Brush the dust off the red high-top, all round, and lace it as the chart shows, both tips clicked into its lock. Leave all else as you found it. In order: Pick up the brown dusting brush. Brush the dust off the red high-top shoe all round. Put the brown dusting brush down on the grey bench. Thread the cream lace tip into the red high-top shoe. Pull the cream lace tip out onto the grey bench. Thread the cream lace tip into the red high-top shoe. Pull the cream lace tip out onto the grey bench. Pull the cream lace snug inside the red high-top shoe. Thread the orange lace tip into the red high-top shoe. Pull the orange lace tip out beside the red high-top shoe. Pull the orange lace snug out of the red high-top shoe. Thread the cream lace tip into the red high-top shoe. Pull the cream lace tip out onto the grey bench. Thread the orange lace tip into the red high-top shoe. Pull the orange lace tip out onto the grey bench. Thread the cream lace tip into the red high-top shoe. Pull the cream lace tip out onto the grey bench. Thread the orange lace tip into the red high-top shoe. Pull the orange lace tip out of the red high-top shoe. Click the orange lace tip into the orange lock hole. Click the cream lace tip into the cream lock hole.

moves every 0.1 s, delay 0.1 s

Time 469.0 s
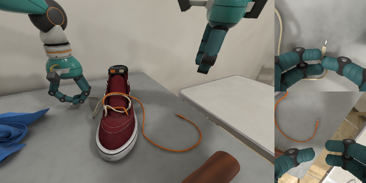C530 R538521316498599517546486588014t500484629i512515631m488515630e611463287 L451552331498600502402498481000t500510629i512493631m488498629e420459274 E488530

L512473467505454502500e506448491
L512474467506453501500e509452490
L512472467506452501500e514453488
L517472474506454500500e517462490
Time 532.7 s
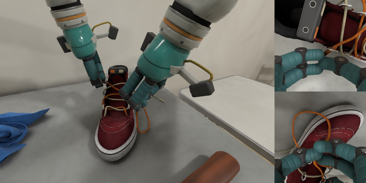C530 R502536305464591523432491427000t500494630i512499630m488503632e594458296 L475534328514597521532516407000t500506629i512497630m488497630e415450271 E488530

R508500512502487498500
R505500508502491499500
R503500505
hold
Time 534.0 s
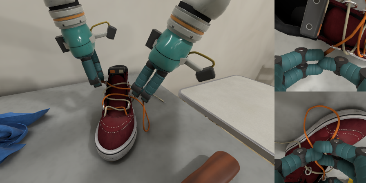C530 R504535311461591517452496412000t500494630i512499630m488503632e597455295 L474534329514597521532516407000t500506629i512497630m488497630e414450270 E488530

R490498505 L489499505
R490498505 L490499505
R490497505e489496504 L489499506
R490497505 L489499506
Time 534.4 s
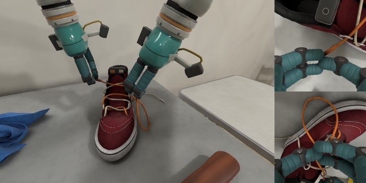C530 R501535313461591517452496412000t500494630i512499630m488503632e593455297 L470533331514597521532516407000t500506629i512497630m488497630e412451269 E488530

R491498505 L490499505
R493499504 L492499504
R496499502 L494500503
R498499501
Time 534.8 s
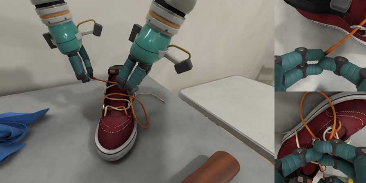C530 R497534315461591517452496412000t500494630i512499630m488503632e589454298 L465533333514597521532516407000t500506629i512497630m488497630e410451269 E488530

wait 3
Rt500505496i500498499m500494496
Rt500499498i500505500m500501498
Rt500492499i500513501m500509499
Rt500490500i500515501m500512499
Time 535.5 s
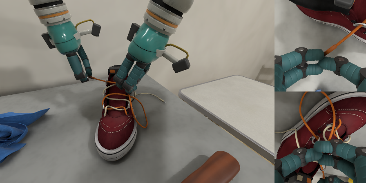C530 R496533316461591518452496412000t500494630i512500630m488503632e589454298 L464533334514597521532516407000t500506629i512497630m488497630e410451269 E488530

Rt500491501m500511500
Rm500506500
Ri500502500
hold
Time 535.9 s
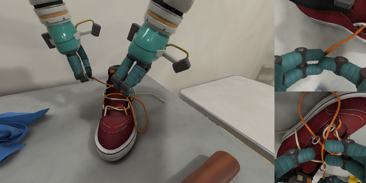C530 R496533316461591518452496412013t500484630i512514631m488514631e589454298 L464533334514597521532516407000t500506629i512497630m488497630e410451269 E488530

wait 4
L499497499500499501500
L496493498501498502500
L491487496502496503500
L487481494503493505500
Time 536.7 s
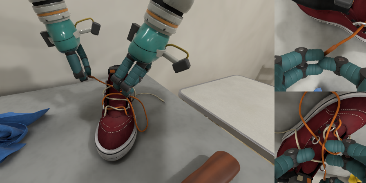C530 R496533316461591518452496412015t500483630i512515631m488515631e589454298 L464531333512597522533517407000t500506629i512497630m488497630e409450268 E488530

L485477493503491506500e497474491
L484475492504491507500
L484475492504491507500
L484476492504491507500
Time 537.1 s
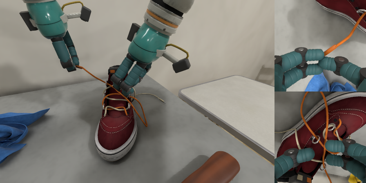C530 R496533316461591518452496412015t500483630i512515631m488515631e589454298 L457522330501596527542524413000t500506629i512497630m488497630e407440264 E488530

L483474493504491507500
L484475493504491506500
R500500500 L484475492505491506500
L484475492505491506500
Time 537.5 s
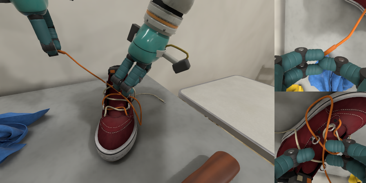C530 R496534316461591517452496412015t500483630i512515631m488515631e589454298 L450511327489594533551534421000t500506629i512497630m488497630e405432260 E488530

L484476492505492506500
L484476492505492506500e500482489
L486479494505493506500
L490485496504494504500
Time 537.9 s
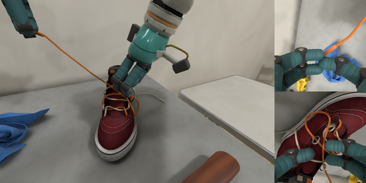C530 R496534316461591517452496412015t500483630i512515631m488515631e589454298 L443501324476589538557545431000t500506629i512497630m488497630e404425254 E488530

L494491497502497502500
hold
L500499500500500501500
hold
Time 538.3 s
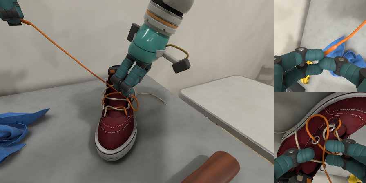C530 R496534316461591518452496412015t500483630i512515631m488515631e589454298 L439496322471587540558549435000t500506629i512497630m488497630e404422252 E488530

hold
R502495499t500494500i500507500m500507500 L500500500
R504490498
R507483498500499501500 L497497500
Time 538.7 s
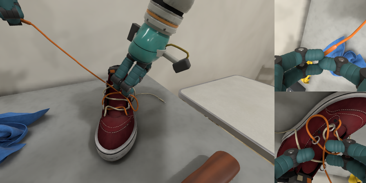C530 R496533316461591517452496412017t500482630i512516631m488516631e589454298 L440496322470587540558550436000t500506629i512497630m488497630e404422252 E488530

R510477498500497502500 L494494500
R511472500500494505500t500499500 L489490499
R512470503500491507500 L486488499
R512470505501489509500 L484487499
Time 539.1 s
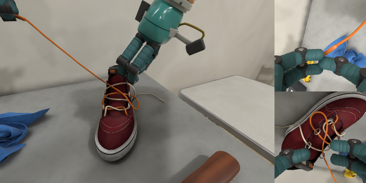C530 R500523315457589516456495410027t500477630i512522631m488522631e596449294 L437494322470587540558550436000t500506629i512497630m488497630e402421250 E488530

R512470506501488510500 L483486500500499500500
R512470505501489510500 L484486500
R511471505502490510500 L485486500
R509476504502491508500 L486488500
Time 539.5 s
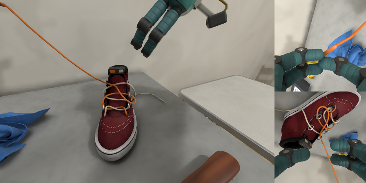C530 R505510317443582509472491404028t500477630i512522631m488522631e608448287 L430488322470587540559550436000t500506629i512497630m488497630e398420246 E488530

R506484503501494506500 L488490499
R503492502501497503500 L489492500
L491492500e498495493
Re499497500 L492493500
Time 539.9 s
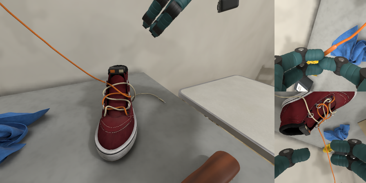C530 R507502319435576506482492402028t500477630i512522631m488522631e613449284 L425483322470587540559550436000t500506629i512497630m488497630e395420242 E488530

L492493500
L492493499
L492493499
L494495500
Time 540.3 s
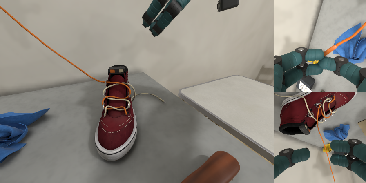C530 R507502319435576506482492402028t500477630i512522631m488522631e613448284 L421480322470587540559550436000t500506629i512497630m488497630e394418240 E488530

L496497500
L498498500
hold
hold
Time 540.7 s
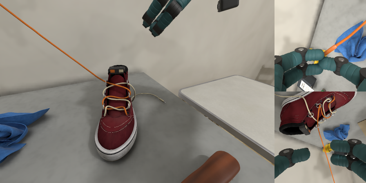C530 R507502319435576506482492402028t500477630i512522631m488522631e613448284 L419478322470587540559550436000t500506629i512497630m488497630e393418239 E488530

hold
L505496500500502496500
L511492499499505491500
L518486498499508486500
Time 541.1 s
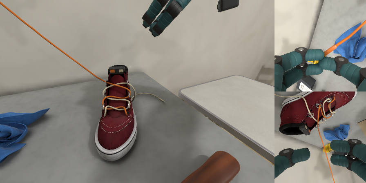C530 R507502319435576506482492402028t500477630i512522631m488522631e613448284 L420478322472587540559549435000t500506629i512497630m488497630e393418238 E488530

R498500500 L524482498499510482500
R488499501500497503500 L527479498498511479500
R476498502501494506500 L526479499498511479500t500498498
R460498504502491509500 L521480499499509482500
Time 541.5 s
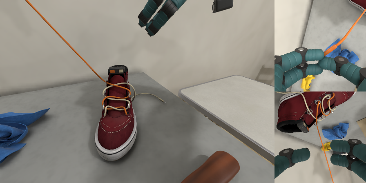C530 R504502319433574504485491402028t500477630i512522631m488522631e612449285 L432470321504592540559530425000t500506629i512497630m488497630e389420235 E488530

R448496505504489512500e469519523 L515481499500507486500
R442496505504489514500e464523523 L505485499500504491500i500502499
R443495505504490514500e463527520 L498488499500502496500t500498499
R454496504504492512500e468525515 L496491499
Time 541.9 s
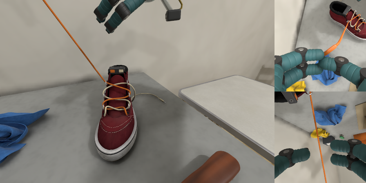C530 R482500321421561496501495400028t500477630i512522631m488522631e599457294 L437462320524589538557519420000t500506629i512497630m488497630e387422234 E488530

R468498503503494509500 L497494500
R484499502
L499498500i500503498
hold
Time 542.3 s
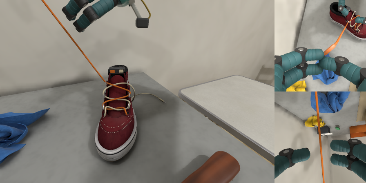C530 R470499322416553492509499400028t500477630i512522631m488522631e589466298 L436460320524589538556519420000t500507629i512497631m488497630e387422233 E488530

hold
Lt500497498
Lm500502499
Lt500496498i500504498
Li500504497m500503498
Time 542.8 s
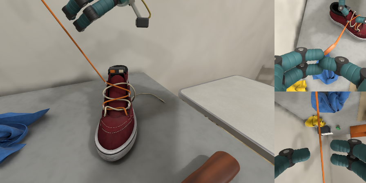C530 R470499322416553492509499400028t500477630i512522631m488522631e589465298 L436460320524589538556519420000t500507629i512496631m488497630e387422233 E488530

Lt500495497i500505497
hold
hold
Lt500497498i500503498m500501499
R499500499
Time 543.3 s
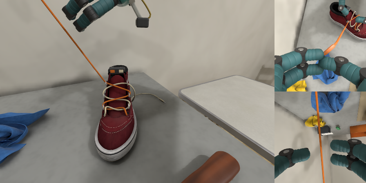C530 R470499322416553492509499400028t500477630i512522631m488522631e589465298 L436460320524589538556519420000t500506629i512496631m488498629e387422233 E488530

R495503499501500500500
R489507499
R481512499
R473516498
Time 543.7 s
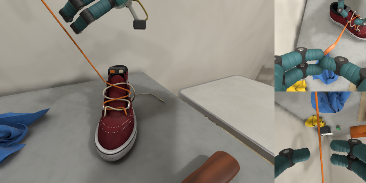C530 R468500321416553492509500400028t500477630i512522631m488522631e587466299 L436460320524589538556519420000t500506629i512496631m488498630e387422233 E488530

R470519497e473507506 Lt500496497i500504497m500502499
R470519497e472506505
R476515498501500500500e477506503 Lt500497498i500503498m500501499
R483511499e483506502
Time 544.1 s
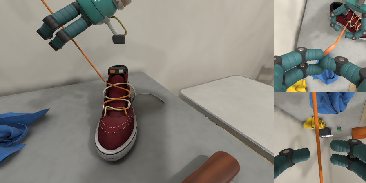C530 R457507320416553492509500400028t500477630i512522631m488522631e576469301 L436460320524589538556519420000t500506629i512496631m488498630e387422233 E488530

R491506499e491503501
Re497501500 Lt500496498i500504498m500502499
R499499500 Lt500497498i500503498m500501499
hold
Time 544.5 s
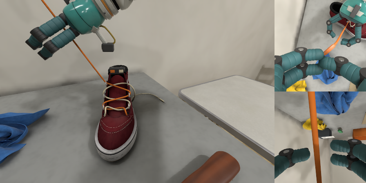C530 R451511320416553493509500400028t500477630i512522631m488522631e571471302 L436460320524589538556519420000t500506629i512496631m488497630e387422233 E488530

R500501500
Lt500496497i500504497m500502499
Lt500497498i500503498m500501500
hold
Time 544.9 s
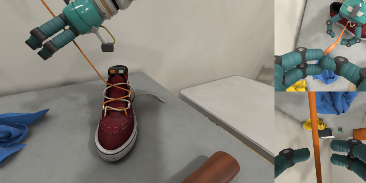C530 R451511320416553493509501400028t500477630i512522631m488522631e571471302 L436461320524589538556519420000t500506629i512496631m488497630e387422233 E488530

hold
Rt500502500i500499500m500499500
Rt500506500i500495500m500495500
Lt500496497i500504497m500503498
Ri500495500m500495500
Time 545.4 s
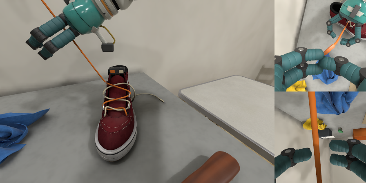C530 R451511320416553493509501400022t500481630i512519631m488520631e571471302 L436460320524589538556519420000t500506629i512496631m488497630e387422233 E488530

Rt500503500i500495500m500495500
Ri500495500m500495500 Lt500497498i500503498m500501499
Rt500503500i500495500m500495500
Rt500503500i500495500m500495500
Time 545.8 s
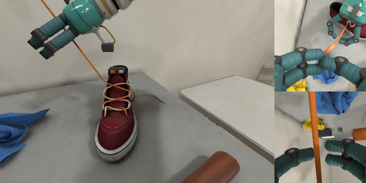C530 R451511320416553493509501400012t500484630i512513631m488514631e571471302 L436460320524589538556519420000t500506629i512496631m488498630e387422233 E488530

Rt500504500i500495500m500495500
Rt500504500i500495500m500495500 Lt500496498i500504498m500502499
Rt500504500i500495500m500495500
Rt500504500i500496500m500495500 Lt500495497i500505497m500503499
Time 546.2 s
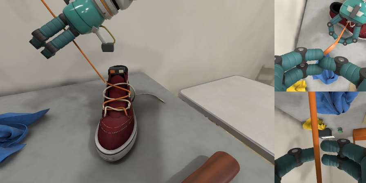C530 R451511320416553493509501400004t500488630i512508631m488509631e571471302 L436460320524589538556519420000t500506629i512496631m488498630e387422233 E488530

Rt500505500i500497500 Lt500497497i500504497m500502499
Rt500502500i500499500m500499500
Rt500502498i500498499m500498499
Rt500504497i500496498m500496498
Rt500506496i500494497m500494497
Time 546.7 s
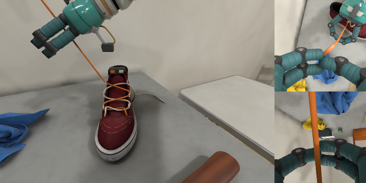C530 R451511320416553493509501400000t500493629i512504630m488503630e571471302 L436460320524589538556519420000t500507629i512496631m488498630e387422233 E488530

hold
Rt500501500i500499500m500500499 Lt500495497i500505497
Rt500499500i500501500m500501500 L496505499500502499500
L490512499501504498500t500494497i500506497m500503498
R501499500t500501500 L481523498502507497500t500496498i500505498m500502499
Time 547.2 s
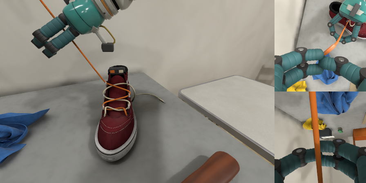C530 R451511320416553493509501400000t500494629i512503630m488503630e571471302 L435461320525589538556519419000t500506629i512496631m488498630e387422233 E488530

R502498500i500499500m500499500 L474534498503510495500t500497498i500503498m500501499
R505497501 L471541498504511494500e481524486
R508495502t500501499 L474543498504512494500i500503498e484522486
R510494502499500501500i500498499m500498499 L480546498505513495500
